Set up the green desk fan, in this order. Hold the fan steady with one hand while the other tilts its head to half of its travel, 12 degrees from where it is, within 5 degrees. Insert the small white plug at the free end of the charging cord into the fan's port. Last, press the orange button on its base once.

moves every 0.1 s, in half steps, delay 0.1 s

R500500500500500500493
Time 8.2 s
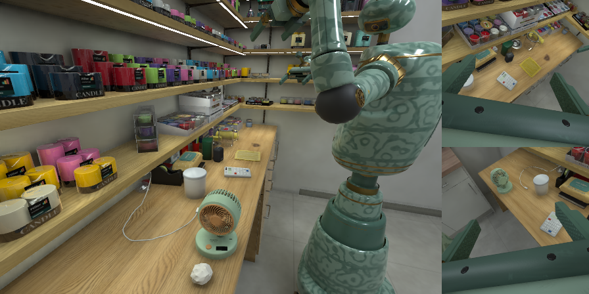C520 R588512525437544436430504571110e673521601 L538474440465548581590492543110e566515371

R494506490 L494508492497498499500
R481518475499502503485 L486524478493492494500
R465532458499504503500 L473544461489486489500
R453544444500506504488 L463560448488482486500
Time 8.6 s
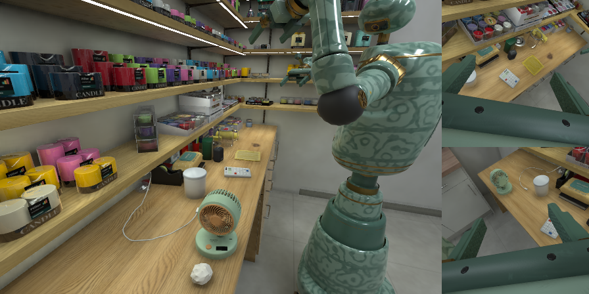C520 R585515522436543436430503572091e671522600 L536478437464551578588491547110e567516370

R445552436500506504500 L457568442485478485500
R444554432500506504487 L455568439482478483500
R444552432500506504500 L460568439480478484500
R445552434498506505488 L462566440480478484500
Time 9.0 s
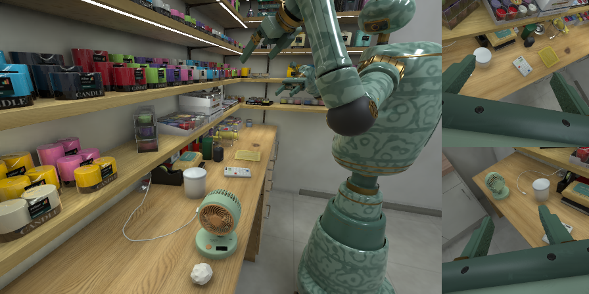C520 R575524510433541438433502574066e657530593 L528490427460561568580487558110e571522367

R445554434498506505500 L463564442482476483500
R445554434500506504494 L464560444482476483500
R445554434500502504500 L469556446481476486500
R445554434499494503494 L472552449481474486500
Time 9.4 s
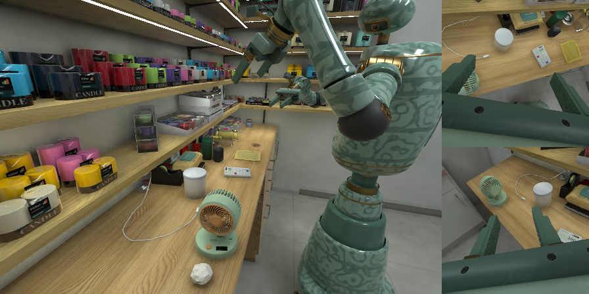C520 R563535496430538440436501577048e646540581 L520504414459574553568486572110e576523363

R445554434501490502500 L476552452480474484500
R445554434500488500493 L476550452480476484500e517482482
R444554432500488500500 L476550452483476485500e512480486
R445554434500488500494 L477548451483476485500e512478486
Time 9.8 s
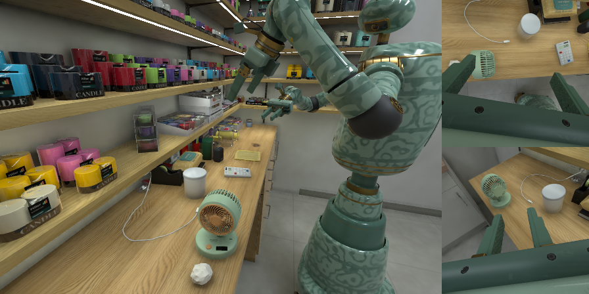C520 R551546482433538436431500572035e636545569 L514515404460584535552490584110e580521360

R445554434501488502500 L477548451481476486500e510476487
R444554437500488500497 L477548451481476486500e503478492
R451546445500490500500 L481542458484478487500e497488499
R461534458501494502500 L484530468487482490500e496486500
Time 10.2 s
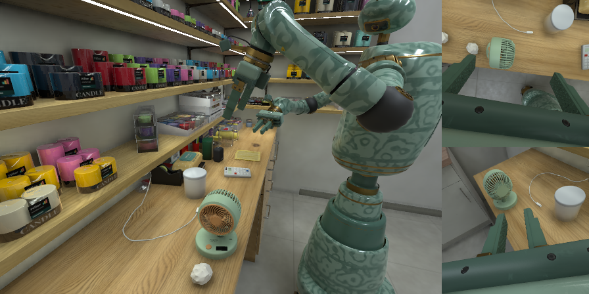C520 R538559466440538429424500565026e627545555 L509527392466593516534497594110e581517358

R477520475501496502500 L492518482493490494500e499490498
L499506492497496497500e498498501
R498500501 Le500500500
hold
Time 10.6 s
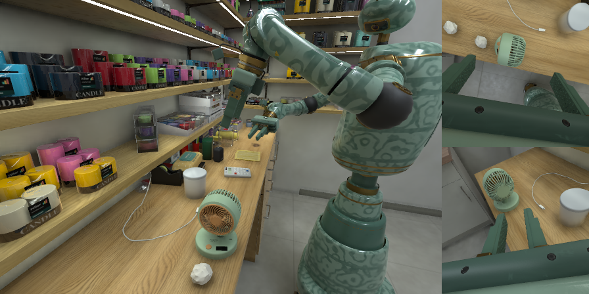C520 R534563462442537428422500563026e623543547 L507530389469595509528500596110e581515358

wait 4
L503498501
hold
hold
hold
R502504499 L501502502
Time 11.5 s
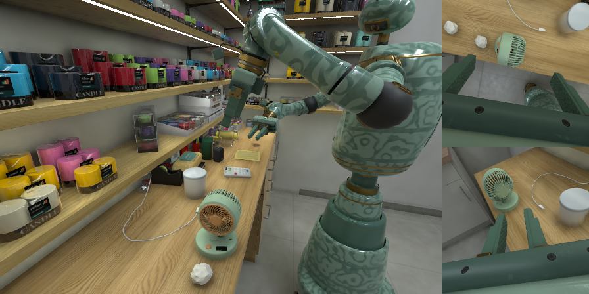C520 R534563462442537428422500563026e623543547 L507530389469595509528500596110e581515358

R502512499e497508503 L501510502e500512500
R500524500e495522504 L500522500e498524501
R499536503499500498500e494540507 L500536500e498536501
R500544500e495552504 L498544501e498544501
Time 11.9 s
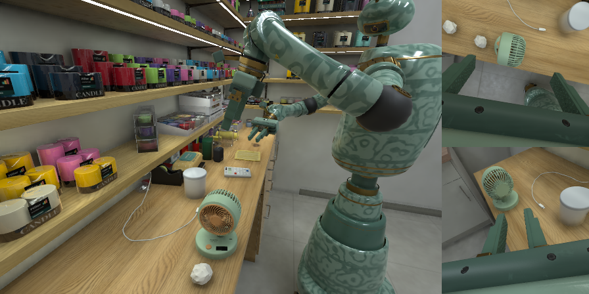C520 R534566462441537428422500563026e622546548 L507532389469595509528500596110e581517358

R500552500e497558503 L499552503e499552503
R500552500e497556503 L501554502e499552503
R502548499e495554504 L502548499e499550503
R502542499e496552506 L500542500e497546503
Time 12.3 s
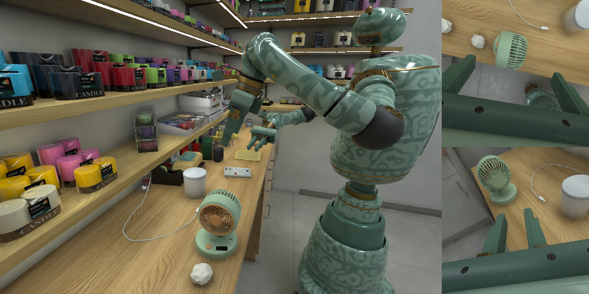C520 R534577462442538428422500563026e622557548 L507543389469595509528500596110e581528358

R502542499e495552504 L500542500e497544503
R500544500e495552504 L500544500499500498500e497546503
R500540500e495552504 L502542499e497544503
R500538500e493552505 L501538502e497544503
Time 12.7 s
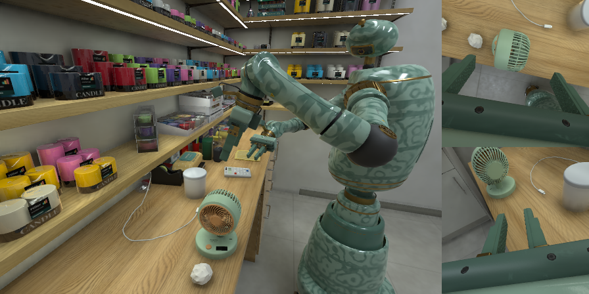C520 R534586462442538428422500563026e621568549 L507553389469595509528500596110e580538359

R502540499e494554507 L501538502e497546503
R502546499e495558504 L500544500e499550503
R500544500e495558504 L502546499e501548502
R500540500e495556504 L502542499e501546502
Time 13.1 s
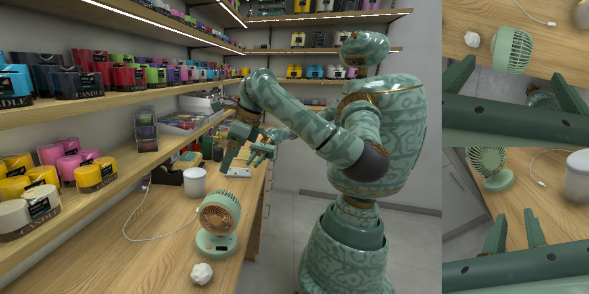C520 R534595462442538428422500563026e620580550 L507561389469595509528500596110e580547360

R502538499e493554505 L502538499e499544503
R502542499e495556504 L500540500e499546503
R502542499e494558502 L501542502e501546502
R502540499e494558502 L503540501e501544502
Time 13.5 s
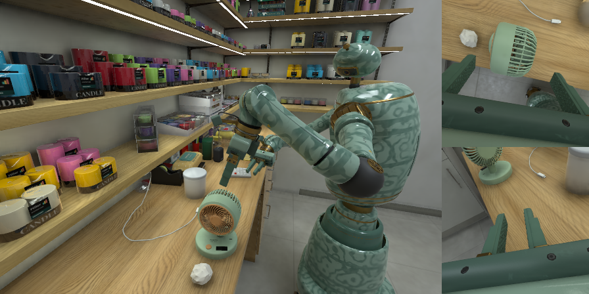C520 R534603462442538428422500563026e618591551 L507569389469595509528500596110e580557360

R502534499e494556502 L502538499e501542502
R502528499e493554503 L502530499501500502500e501538502
R502518499e494542500 L502518499e500526500
Re497522499 L504506498e502510499
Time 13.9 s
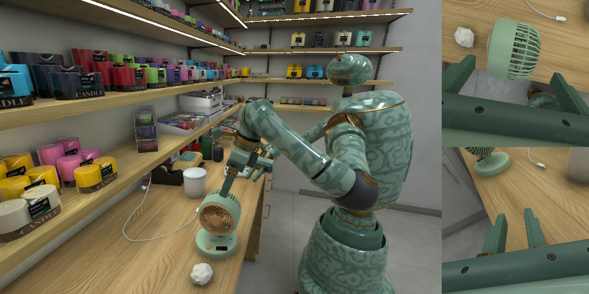C520 R534612462442538428422500563026e617603552 L507578389469595509528500596110e580566361

hold
hold
R500502500
hold
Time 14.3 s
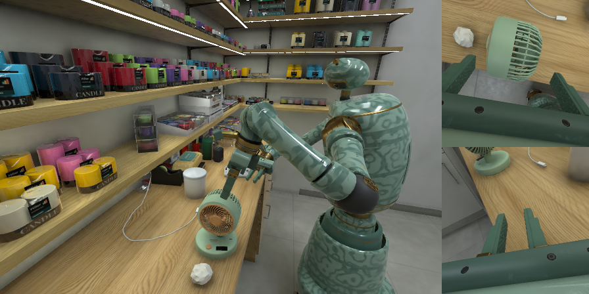C520 R534612462442538428422500563026e617606552 L507579389468594509528500596110e580567361

L500502500
L496516502
L491538504
L483560505
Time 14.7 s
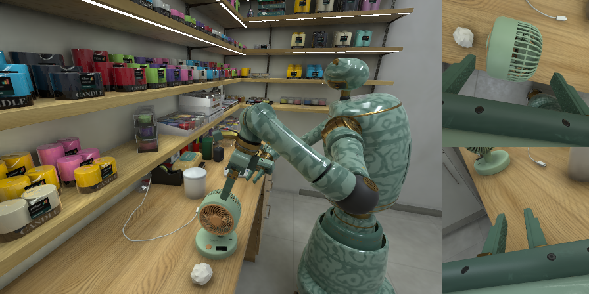C520 R534612462442538428422500563026e617606552 L507580389469595509528500596110e580568361

L479576507
L479576507
L483566505503500501500
L489544505
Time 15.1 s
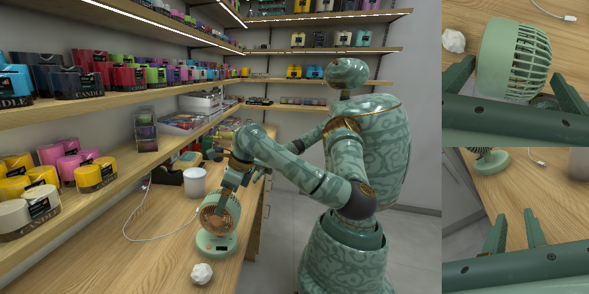C520 R534613462442538428422500563026e617606552 L503595390469595509528500596110e581573362

L493526503
L496512502
hold
hold
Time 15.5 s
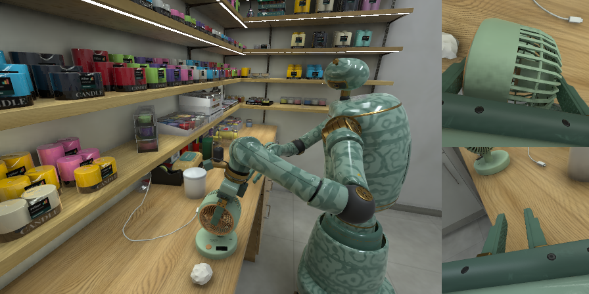C520 R534613462442538428422500563026e617606552 L500602391469594510528499596110e581575362

L502498499500500500493
hold
L502498499500500500493
hold
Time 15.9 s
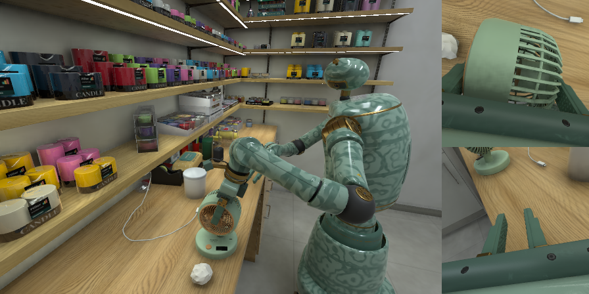C520 R534613462442538428422500563026e617606552 L500602391469594510528499596103e581575362

L501500502500500500493
hold
L501500502500500500493
hold
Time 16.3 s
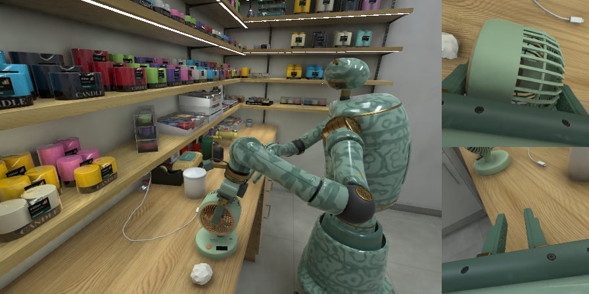C520 R534613462442538428422500563026e617606552 L500602391468594509528500596097e581575362

hold
L502492506
L505486513
L513482531
L521482550
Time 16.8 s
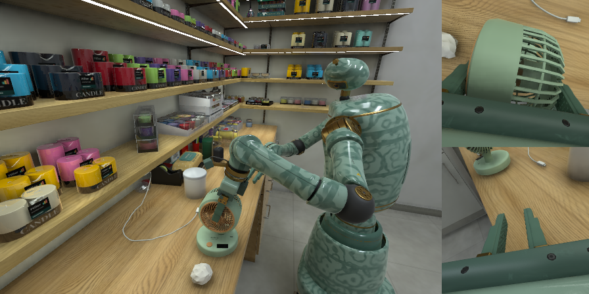C520 R534613462442538428422501563026e617606552 L501601393469595509528500596097e581575362

L529484570
L534490581
L536494587
L537498589
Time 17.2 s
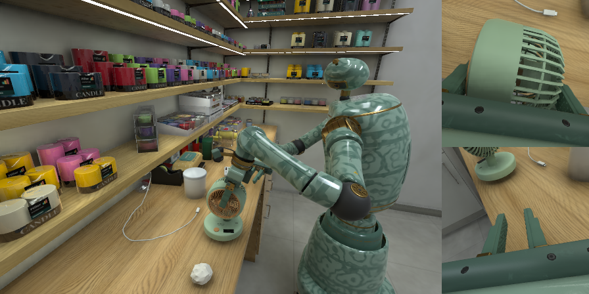C520 R534613462442538428422500563026e617606552 L507599408468594509527500596097e579573363

L537498589
L536496587
L536496587
L535496585
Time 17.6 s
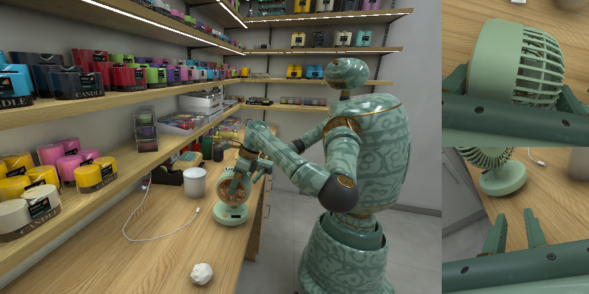C520 R534613462442538428422500563026e617606552 L513599424468594509527500596097e572569365

L531500574
L526504557
R502498499 L518510538
L510510524
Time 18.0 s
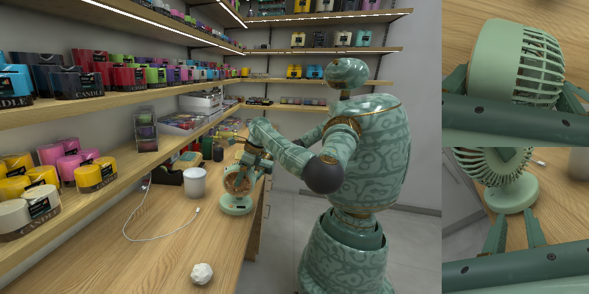C520 R534613462442538428422500563026e617606552 L519599439468594509527500596097e563558368

L505508511
L502504504
hold
hold
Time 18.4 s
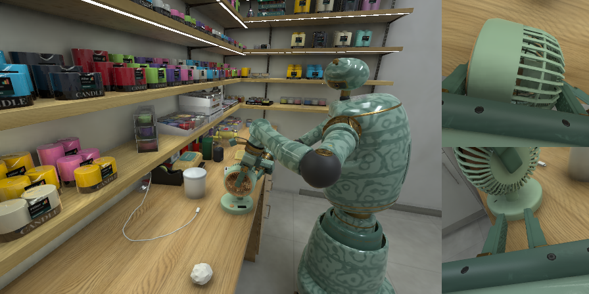C520 R534612462442538428422500563026e617606552 L520601442468594509528500596097e561555369

R494504492501500502500
R486510482
R480514472
R473516466
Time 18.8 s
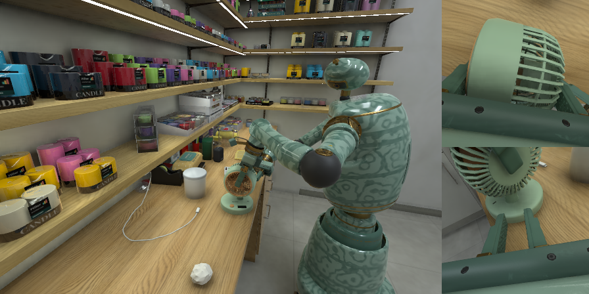C520 R532614459441537428422500563026e616606550 L520601442468594509528500596097e561555369

R473518466
R476516469
R481514475
R485512480
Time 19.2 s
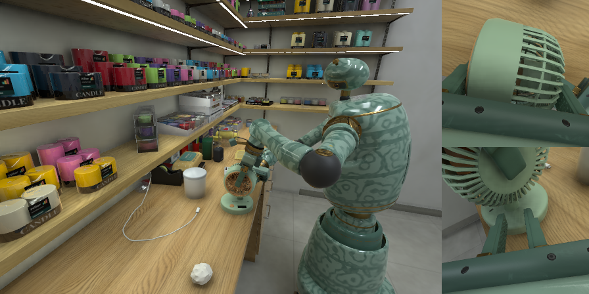C520 R526618452442537428422500563026e613604541 L520601442468594509528500596097e561555369

R491510489
R496510495
R500508500
R500506500
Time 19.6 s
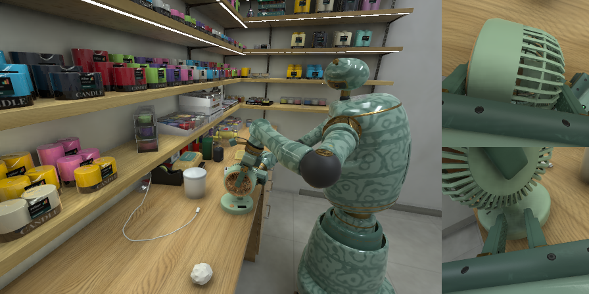C520 R525620450442537428422500563026e612603538 L520601442468594509528500596097e561555369

hold
hold
R501504502
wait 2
L503500501497500499500
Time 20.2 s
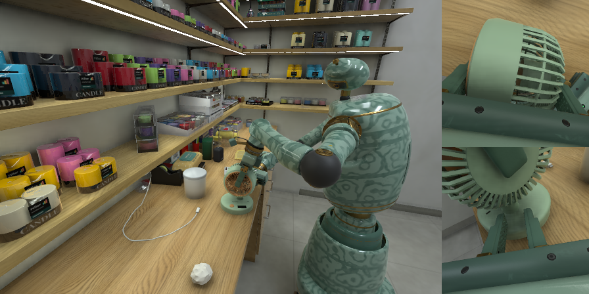C520 R525620450441537428422500563026e612603537 L520601442468594509528500596097e561555369

L503500503494500500500
L504500505488500503500
L504500505486500504500
L504502505484500504500
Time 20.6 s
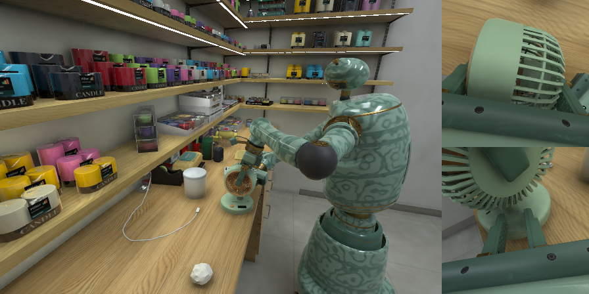C520 R525620450441537428422500563026e612603537 L520601443467594504527506596097e559550371

L502502506484500504500
L502502506486502504500
L503502503490502502500
L503502501
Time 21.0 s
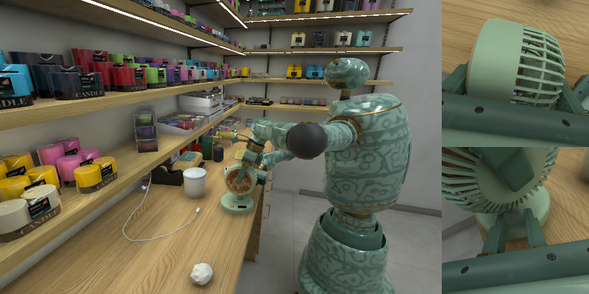C520 R525620450441537428422500563026e612603537 L521602445464593495527516595097e554539377

hold
hold
R505498507
R513490516
R534476540
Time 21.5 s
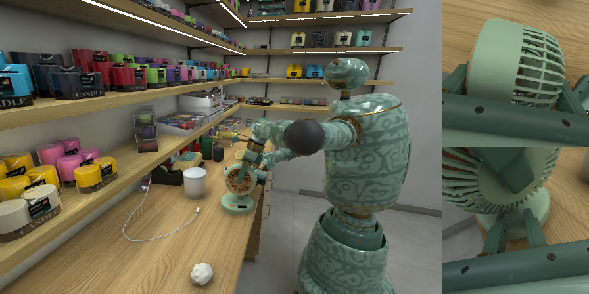C520 R525620451441537428422500563026e612603538 L521602445463593494527517595097e553538378

R555466564502500499515 L501500497
R564458575510500492500 L498494496
R563452574518498486527 L495488489
R560444572524498479500 L488482470500496500500
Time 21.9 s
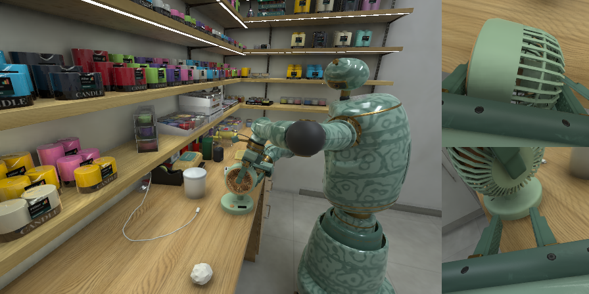C520 R534614462442540429423500563041e617606552 L521601445464593494528517594097e553538378

R558444571528500478509 L482480451499494503500
R548452558524500479500 L472486433499494503500
R537466541517500484500 L468494422501492502500
R520482522511498491500 L468498418500492500500
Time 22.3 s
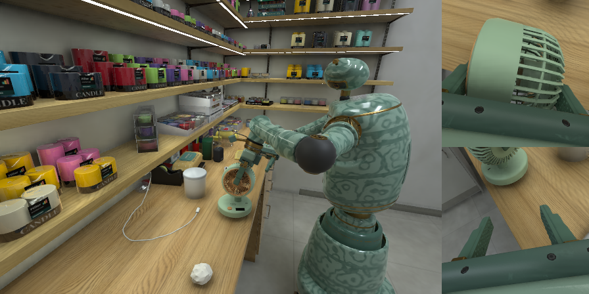C520 R545604475448557437423499563070e613594567 L518599437464593492525518595097e559550371

R508492510505498496500 L469498415500490500500e548572480
L468498412500490500500e547530478
L467496410498488501500e543514478
L467496410499490503500e538504482
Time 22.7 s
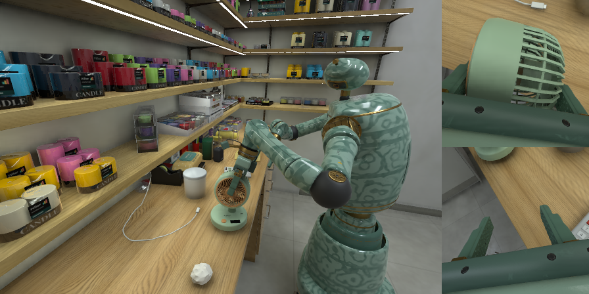C520 R548601479452564440422500563070e612589570 L511599420465593491519517597097e570568366

L467496414499490503500e531498485
L471498425499492503500e525498487
L477502440498494501500e518496491
L484506457e511500495
